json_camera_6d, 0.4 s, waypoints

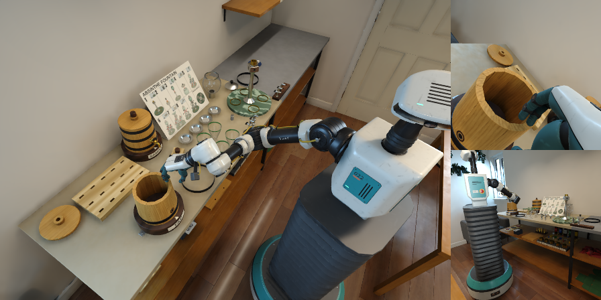R -203 115 1008, -19 65 74, -97 -22 -5, 37, tips 15 21 124, 24 73 126, 6 72 125, -10 40 66, -21 39 60. Base. Camera 1857, 3 -67 -74
{"arm": {"position": [-0.203, 0.115, 1.008], "rotation": [-0.125, 0.728, -0.674, -0.975, -0.217, -0.053], "gripper": 0.037, "thumb": [0.015, 0.021, 0.124], "index": [0.024, 0.073, 0.126], "middle": [0.006, 0.072, 0.125], "ring": [-0.010, 0.040, 0.066], "little": [-0.021, 0.039, 0.060]}, "base": [0.000, 0.000, 0.000]}

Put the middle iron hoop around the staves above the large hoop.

{"arm": {"position": [-0.147, 0.116, 1.081], "rotation": [-0.432, 0.659, -0.616, -0.883, -0.447, 0.141], "gripper": 0.023, "thumb": [0.015, 0.029, 0.124], "index": [0.024, 0.066, 0.126], "middle": [0.006, 0.066, 0.126], "ring": [-0.010, 0.041, 0.066], "little": [-0.021, 0.039, 0.060]}, "base": [0.000, 0.000, 0.000]}
